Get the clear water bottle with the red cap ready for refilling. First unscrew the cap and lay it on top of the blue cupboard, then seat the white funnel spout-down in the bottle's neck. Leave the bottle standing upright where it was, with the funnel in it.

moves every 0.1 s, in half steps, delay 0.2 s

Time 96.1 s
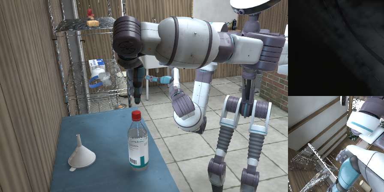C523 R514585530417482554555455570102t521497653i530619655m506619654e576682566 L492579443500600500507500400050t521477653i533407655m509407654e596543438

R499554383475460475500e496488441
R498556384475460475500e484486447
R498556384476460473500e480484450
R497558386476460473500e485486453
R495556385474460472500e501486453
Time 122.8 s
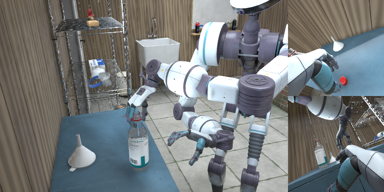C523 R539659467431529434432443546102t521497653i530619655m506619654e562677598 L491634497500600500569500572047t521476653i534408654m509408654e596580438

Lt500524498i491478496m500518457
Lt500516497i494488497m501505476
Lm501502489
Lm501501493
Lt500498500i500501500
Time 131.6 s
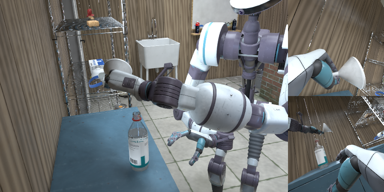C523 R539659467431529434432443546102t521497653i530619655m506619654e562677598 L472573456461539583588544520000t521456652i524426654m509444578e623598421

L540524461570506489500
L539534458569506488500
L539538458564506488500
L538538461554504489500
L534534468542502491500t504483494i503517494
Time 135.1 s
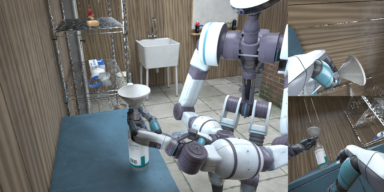C523 R539659467431529434432443546102t521497653i530619655m506619654e562677598 L491595442466456583593495536003t523458653i524425654m509444578e641641439

Lt500501500i500499500
Lt500503500i500497500
Lt499509500i499493500m500502503
Lt499514500i499490500m500501507
Lt499513500i498488500m500500507
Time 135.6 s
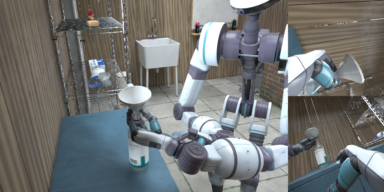C523 R539659467431529434432443546102t521497653i530619655m506619654e562677598 L491595442466456583593495536007t523461653i524421654m509444578e641641439

Lt499511500i498488500m500500508
Lt500509500i499489500m500500507
Li500494500m500500506
Lt500504500
hold
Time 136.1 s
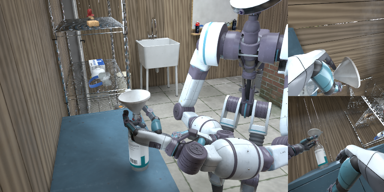C523 R539659467431529434432443546102t521497653i530619655m506619654e562677598 L491595442466456583593495536033t521479653i521404654m509446590e641641439

Lm500500501
Lt500501500i500499500
L501502494t500505500i500495500
L504504489t500507500i500493500
L509506480e508494490
L513508468
L519510453
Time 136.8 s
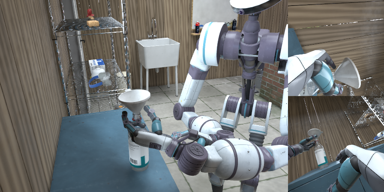C523 R539659467431529434432443546102t521497653i530619655m506619654e562677598 L491596441466456583593495536042t521485653i522399654m509446593e642641439

L523512442
L529510431
L531510424
L532510422e510480478
L528508429e508478477
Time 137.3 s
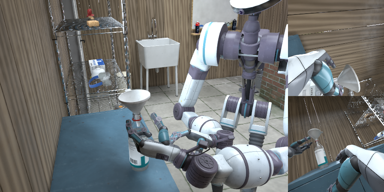C523 R539659467431529434432443546102t521497653i530619655m506619654e562677598 L496598429465456583593495536046t521488653i522396654m509446593e644639435

L522506448
L512504470
L505500487
hold
hold
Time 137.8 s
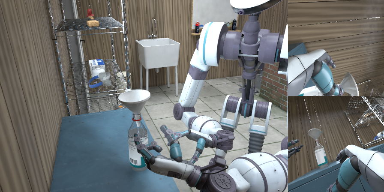C523 R539659467431529434432443546102t521497653i530619655m506619654e562677598 L504600411465456583593495536047t521488653i522396654m509446593e646635431

L500500500
hold
hold
hold
hold
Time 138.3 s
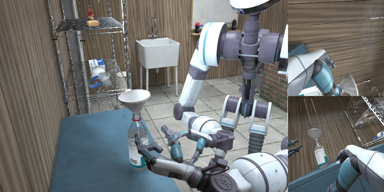C523 R539659467431529434432443546102t521497653i530619655m506619654e562677598 L504600411466456583593495536047t521488653i522396654m509446593e646635431

hold
hold
hold
hold
hold
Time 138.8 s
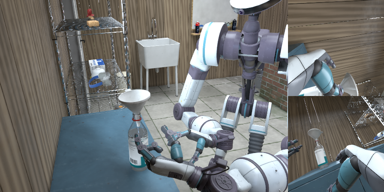C523 R539659467431529434432443546102t521497653i530619655m506619654e562677598 L504600411466456583593495536047t521488653i522396654m509446593e646635431

done
